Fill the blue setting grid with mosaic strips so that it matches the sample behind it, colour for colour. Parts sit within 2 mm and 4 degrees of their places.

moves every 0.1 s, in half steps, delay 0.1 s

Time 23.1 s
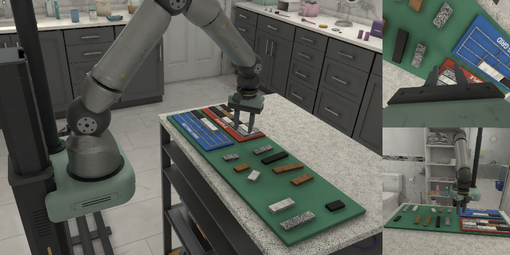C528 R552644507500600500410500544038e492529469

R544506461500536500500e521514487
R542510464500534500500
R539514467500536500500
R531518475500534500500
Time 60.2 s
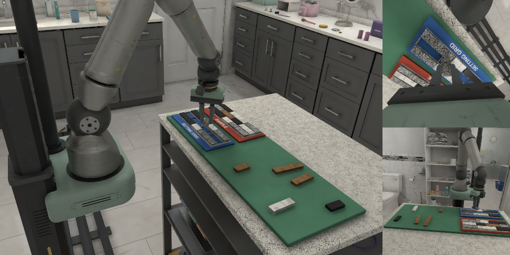C528 R519644524500600500402500522022e478521474

R470500563500462500500
R470502563500462500500
R471504564502462501500
R470508561502462501500
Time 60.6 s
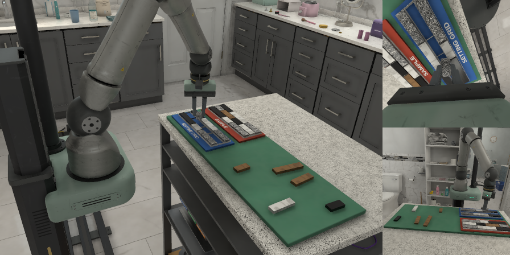C528 R512644538500600500400500493022e480524479

R473510556500462500500
R478512545501464498500
R486512531501470498500
R491510520500478500500
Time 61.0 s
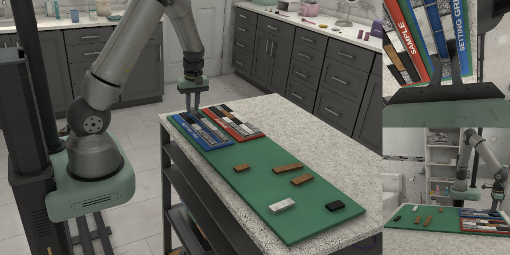C528 R507646550500600500406500465022e483528486

R495506511500486500500
R498504504
hold
hold
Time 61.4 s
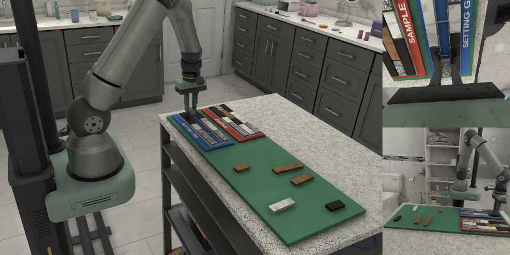C528 R505648553500600500411500454022e485529488

hold
R498508499
R498518499
R498516499
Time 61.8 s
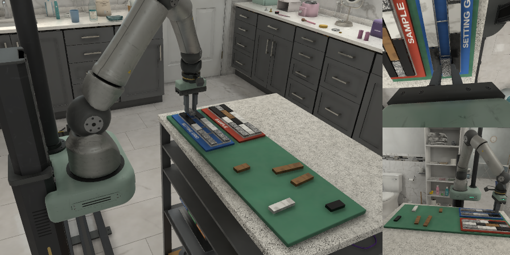C528 R505649553500600500411500454022e485529488

R500508500
hold
hold
hold
R500500500499500502516
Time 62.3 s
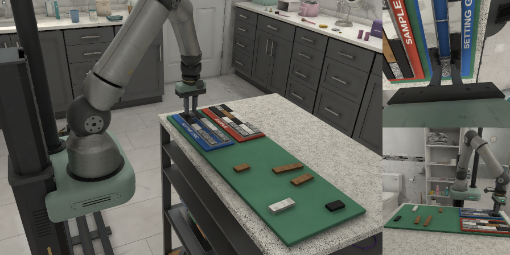C528 R505651553500600500411500454022e486530489

hold
hold
hold
R501498498
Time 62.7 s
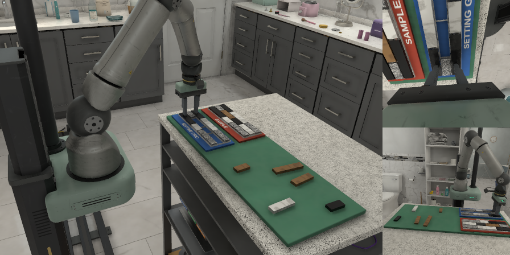C528 R505651553500600500411500454038e486531489

R504486495500508500500
R510474487500516500500
R527474468500524500500
R543478449500528500500
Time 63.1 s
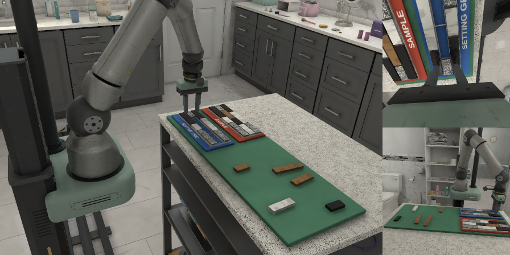C528 R507647550500600500408500462038e485529487

R556484433500530500500
R567490425500532500500
R570496422500532500500
R569498419500530500500
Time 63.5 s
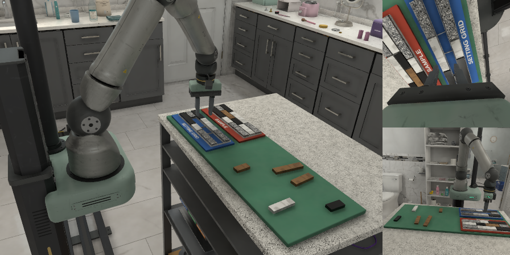C528 R520644535500600500401500485038e484526479

R569498419500530500500
R571500420498530499500
R568500421498530499500e518506464
R568500421500532500500
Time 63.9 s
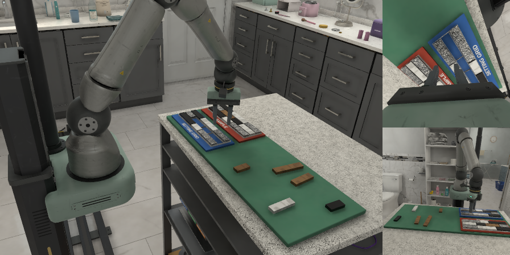C528 R535644518500600500400500508038e486525471

R571500420500532500500
R568502421500530500500
R568500421500530500500
R568500421500530500500
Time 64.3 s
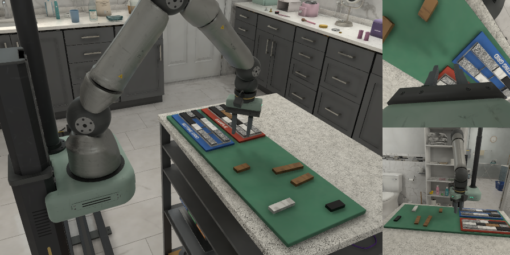C528 R550644500499600500405499531038e490527463

R568502421498532499500
R569502419498532499500
R568502421500530500500
R571502420501530498500
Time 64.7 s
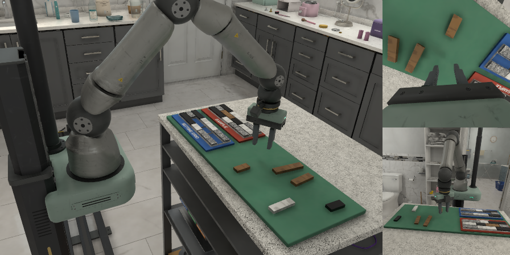C528 R565644482499600500415500553038e496531458

R570504422500530500500
R567508423500530500500
R564514426498532499500
R555518435498530499500
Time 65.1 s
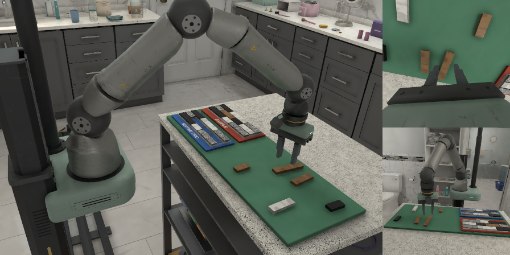C528 R580645464499600500430499571038e504538452

R543520453501528498500
R528518467501524498500
R514510482500514500500
R508506493500506500500
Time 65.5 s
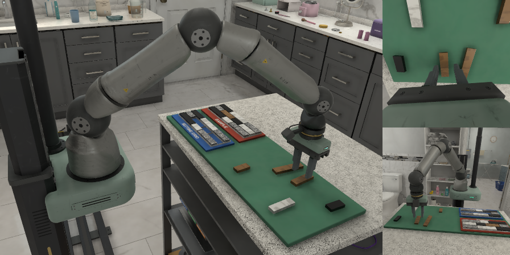C528 R588649455500600500445499584038e510545449

hold
hold
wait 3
R499500502
hold
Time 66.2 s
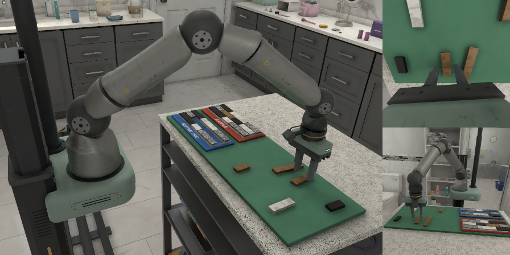C528 R589650454500600501446499584038e511546449

hold
hold
R500512500
R500522500498502499500
R500520500
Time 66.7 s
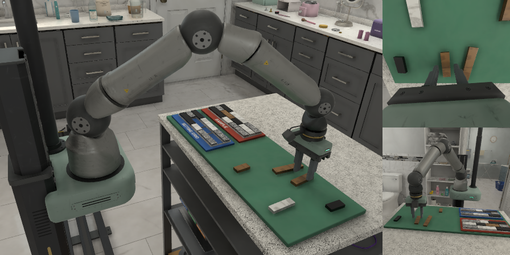C528 R589651455500600501446500584038e511546449

R500512500500500500500
R500506500
hold
hold
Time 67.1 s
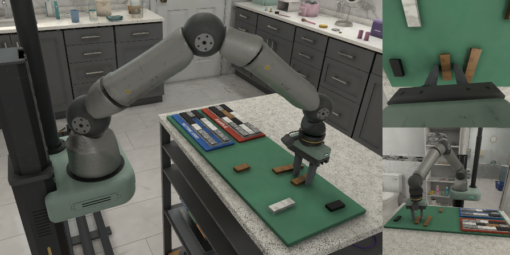C528 R589654454500600500447500585038e512547449

hold
R500500500500500500462
hold
hold
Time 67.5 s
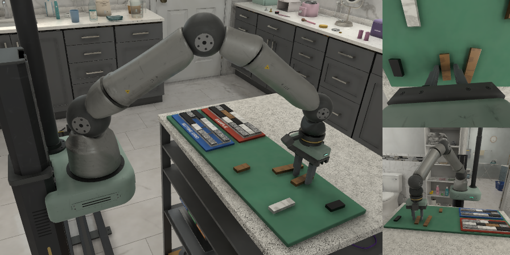C528 R589654455500600500447500585023e512547449

hold
R500496500500498500500
R497480503500492500500
R491464511500484500500
R474462530500474500500
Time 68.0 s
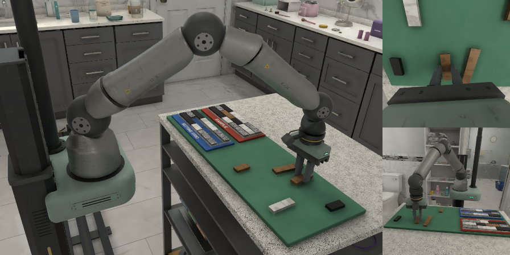C528 R588652455500600500445500583022e511546449

R457470547500468500500
R442478562500466500500
R434484569500466500500
R431490576499466502500
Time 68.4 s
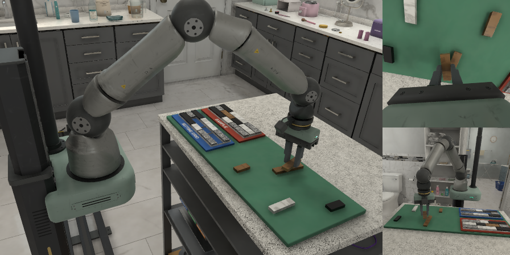C528 R580645464501600500427500569022e504538451

R431494576499466502500
R432498575502466501500
R430498574502468501500
R432500575500468500500
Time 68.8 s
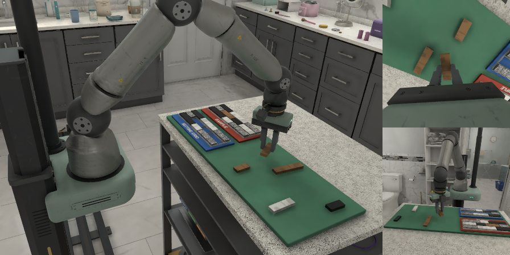C528 R565644481500600500412500548022e496531457

R431500576500466500500
R432500575499466502500e479486517
R432498575499466502500
R432500575500468500500
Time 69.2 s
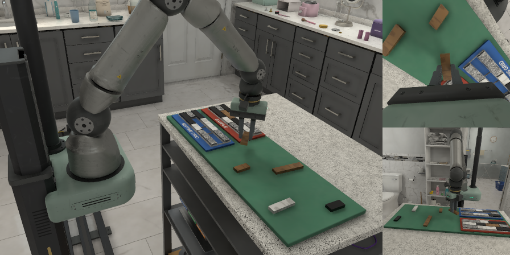C528 R549644498500600500403500524022e490527462

R430498574500468500500
R430500574502466501500
R432502575502466501500
R432502575500466500500
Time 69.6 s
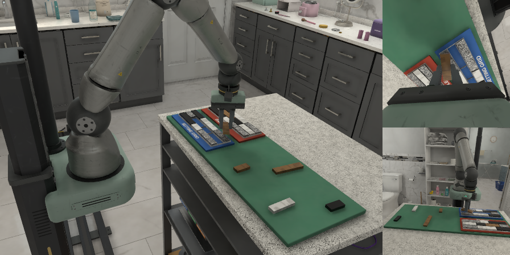C528 R534644514500600500400500498022e486525467

R432504573500466500500
R438508569502466501500
R444512561502468501500
R458514545500472500500
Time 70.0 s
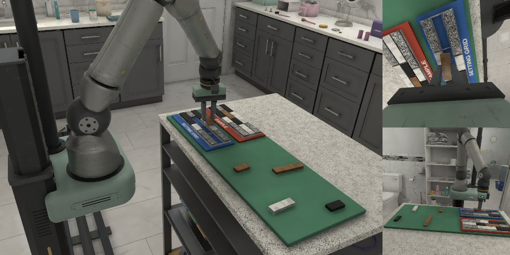C528 R520645530500600500404500472022e484525474

R471512531500474500500
R486508518500484500500
R494504508500492500500
hold
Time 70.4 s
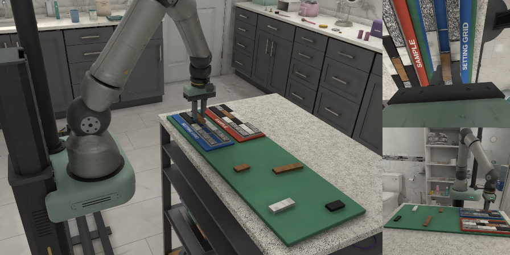C528 R513647538500600500410500455022e485526478

R500500500
hold
hold
R498510499
R498518499
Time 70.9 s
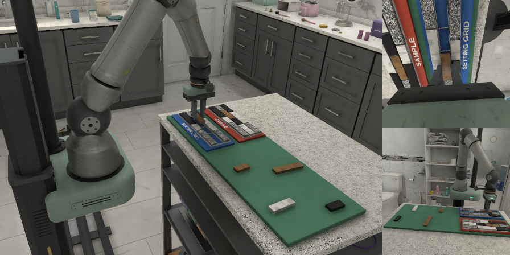C528 R513648538500600500411500454022e485526479

R500516500
R500508500
hold
hold
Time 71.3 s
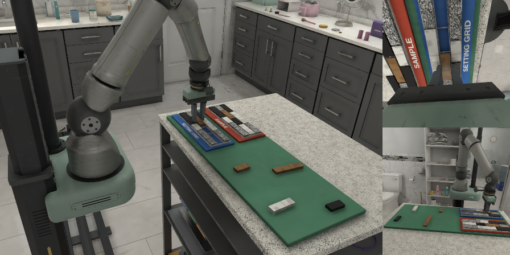C528 R513651538500600500411500454022e487528480

hold
R500500500500500500516
hold
hold
hold
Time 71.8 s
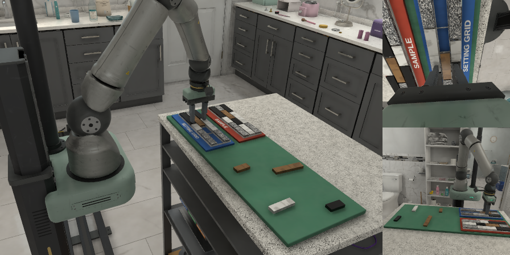C528 R512651538500600500411500454038e487528480

R502492496500504500500
R506480492500512500500
R519472478500522500500
R536476459500528500500
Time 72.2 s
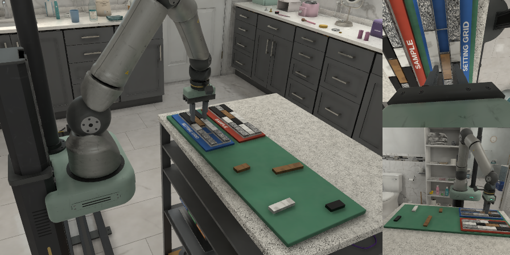C528 R513649537500600500409500458038e485527479

R552482438500530500500
R560488424499530502500
R567492418500532500500
R570496417500532500500
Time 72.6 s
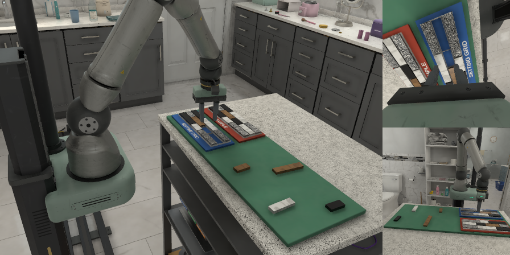C528 R523644525500600500402500479038e484524472

R568498417500530500500
R568500417500530500500
R568500417500532500500
R570502417498532499500
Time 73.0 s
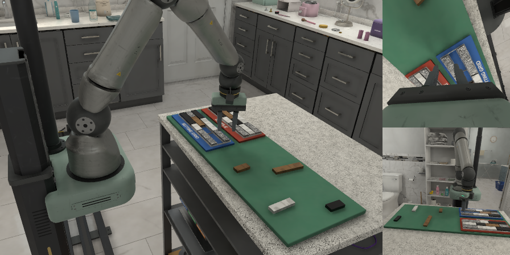C528 R538644506500600501400500503038e486524464

R570500417498530499500
R568500417500530500500
R568500417500532500500
R567500418500532500500e530522467
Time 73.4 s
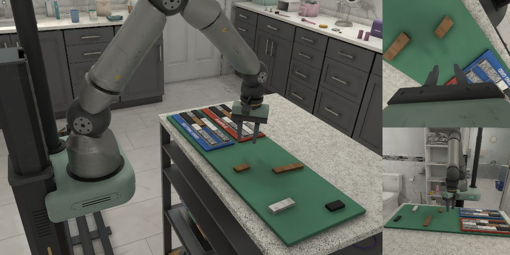C528 R553644488500600500404500526038e491527458

R569502419498532499500e531524466
R569502415498530499500e531526470
R570500417500530500500
R570500417501532498500
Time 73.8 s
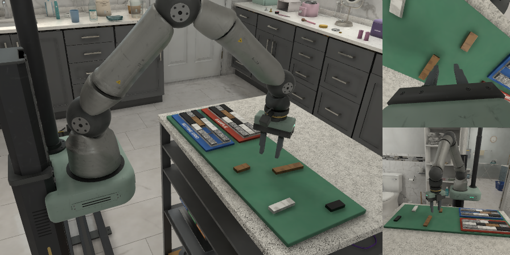C528 R568644469499600500413500549038e498532450

R568502417501532498500
R567502418500530500500
R568504417498530499500
R568508417498532499500
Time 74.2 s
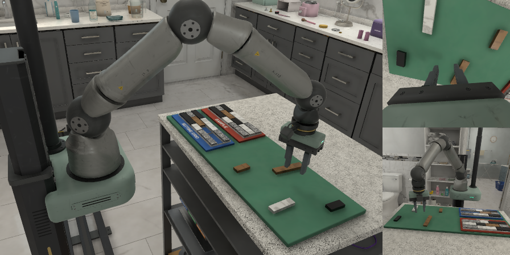C528 R583644451499600501427499568038e505540444

R566510422500532500500
R561516428500530500500
R548520441499528497500
R535520456499526497500
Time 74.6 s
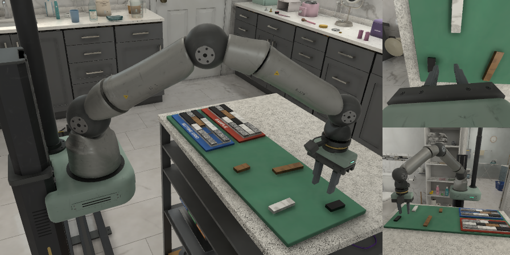C528 R598646433499600500445499584038e515553439

R522514475500520500500
R512508488500512500500
R504504495
hold
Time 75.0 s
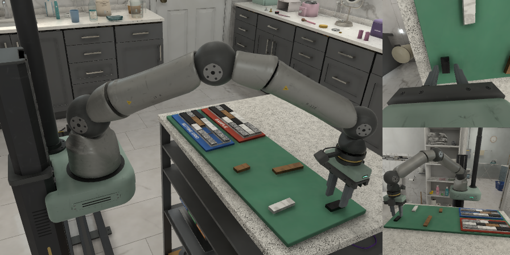C528 R603650427500600500459500591038e519561437

hold
hold
R500510500
R500520500
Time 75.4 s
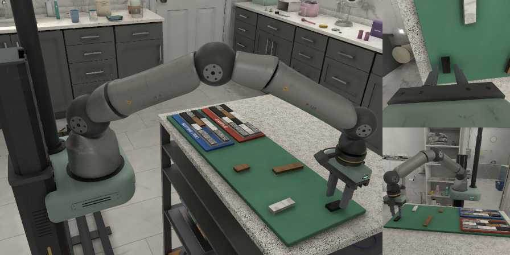C528 R603650426500600500459500591038e519561437

R500520500
R500512500
R500506500
hold
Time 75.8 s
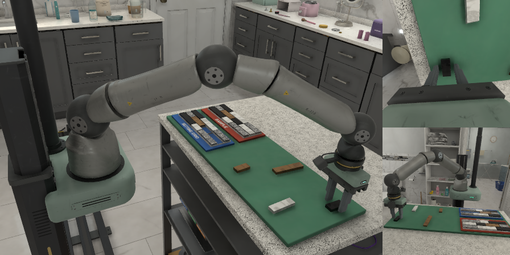C528 R603654426500600500459500591038e519562437

hold
hold
R502500501500500500462
hold
R500500500
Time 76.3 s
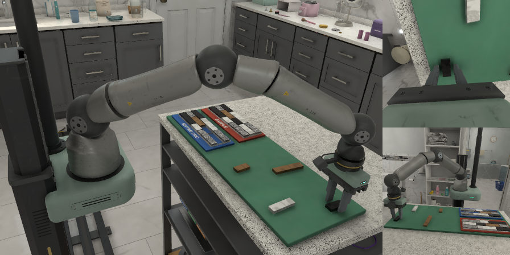C528 R603654426500600500459500591022e520562437

hold
R497490503500496500500
R492472507500486500500
R482460520500478500500
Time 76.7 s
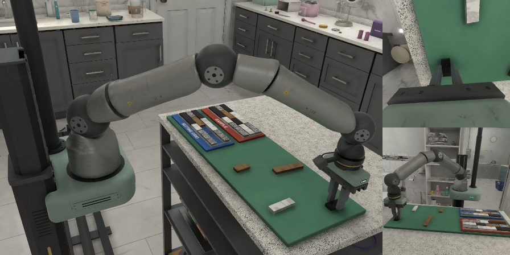C528 R603652427500600500456500590022e519562437

R467464540500472500500
R450474559500468500500
R438482571500466500500
R433488577500466500500
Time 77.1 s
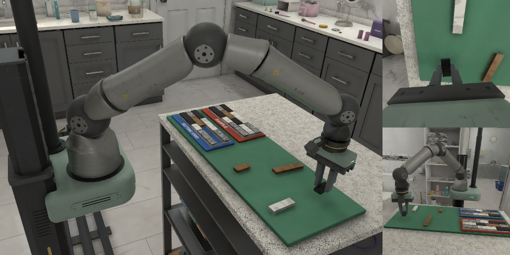C528 R594645437500600500438500578022e513551440

R432492579499466502500
R432496579499466502500
R432498579502466501500
R432498579502466501500
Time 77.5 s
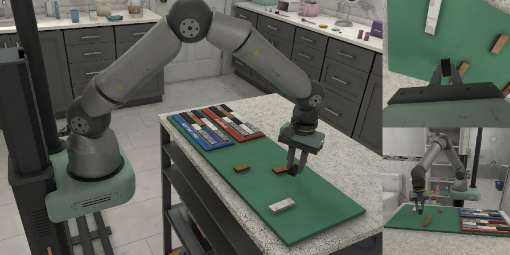C528 R579644454500600500419500559022e504539445

R432498579500466500500
R432500579499468502500
R432500579499468502500
R433500577500466500500e470476517
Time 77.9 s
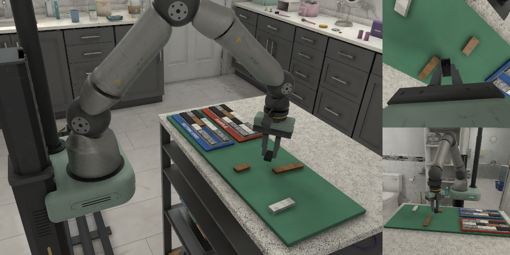C528 R564644472500600500407500537022e496531451

R430498578502466501500
R432498579502466501500
R432500579500466500500
R432500579500466500500
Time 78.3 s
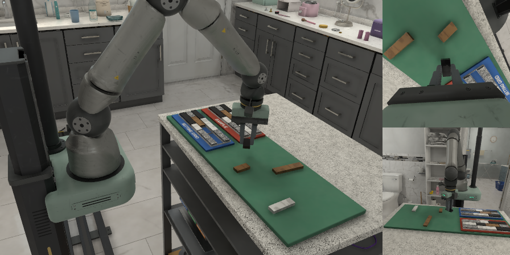C528 R549644490500600500401500511022e490526456

R432500579499468502500
R432502579500468500500
R432504579502466501500
R434506574502466501500
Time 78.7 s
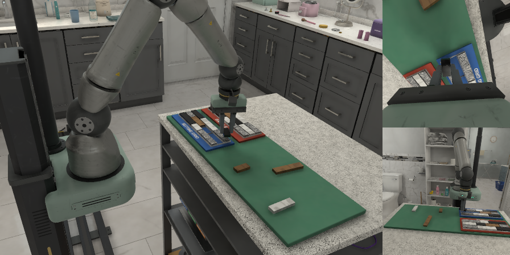C528 R534644507500600500401500486022e485523463

R440510570500466500500
R450512557500468500500
R466514542500472500500
R480510524500480500500
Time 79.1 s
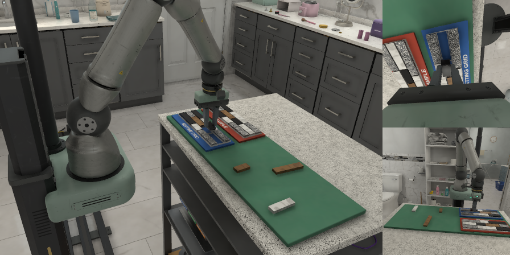C528 R522646521500600500408500462022e484523469

R490506513500488500500
R496502505
hold
R500500500
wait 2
R498510499
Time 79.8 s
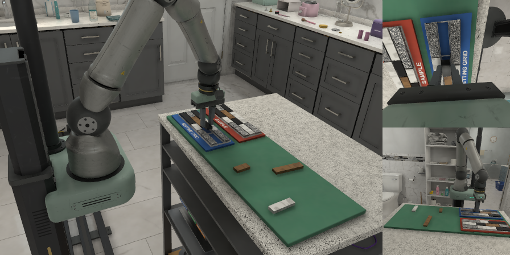C528 R520648524500600500411500455022e485524471

R498518499
R500516500
R500508500
R500504500
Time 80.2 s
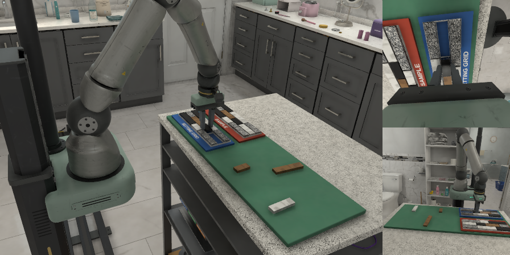C528 R520650524500600500411500455022e486525472

hold
hold
hold
R500500500500498500516
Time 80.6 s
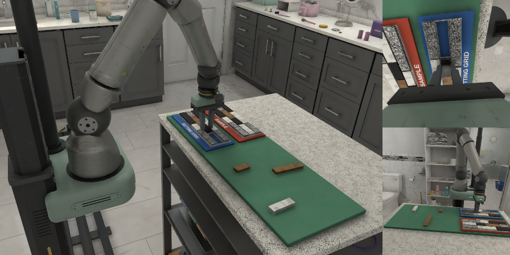C528 R520651524500600500411500455022e487526472

hold
hold
hold
R502492496500506500500
R505478489500516500500
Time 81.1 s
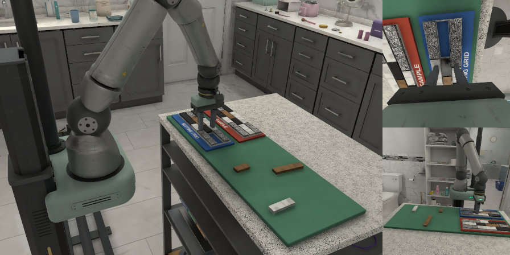C528 R520651524500600500411500454038e487526472

R512472473500524500500
R524476452500532500500
R536482430500538500500
R544488412500538500500
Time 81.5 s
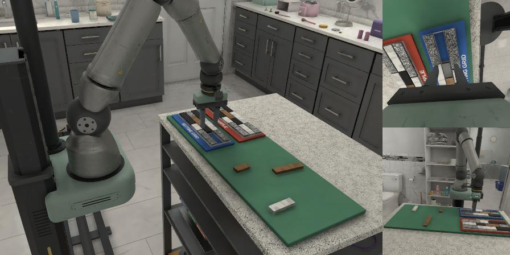C528 R523646518500600500405500470038e483523468

R547492405499538502500
R549496401500538500500
R548498403500538500500
R546500402500538500500
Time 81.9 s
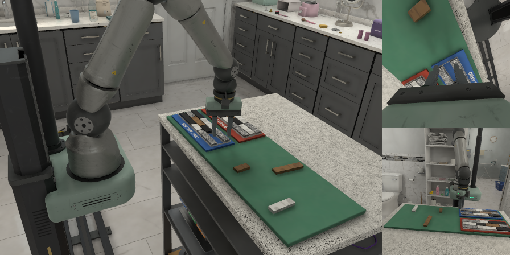C528 R533644497500600500400500499038e481521460

R548500403500538500500
R548500403500538500500
R548500403500538500500
R548500403498538499500
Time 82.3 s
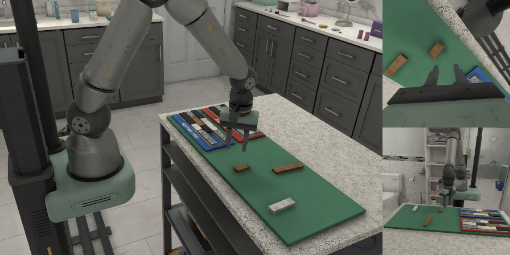C528 R543644476500600501404500528038e482522453

R548502403498538499500e521516463
R548504403500538500500
R549504401500538500500
R548506403500538500500
